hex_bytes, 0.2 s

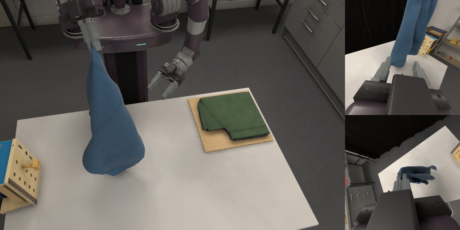R -182 496 585, 27 74 -61, -93 37 5, 3. L -17 825 726, -59 26 -77, -80 -1 61, 60. Base. Camera 1139, 4 80 60, 100 -5 0

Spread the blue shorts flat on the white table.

800800800800800800F268008008008008008005C4800800800
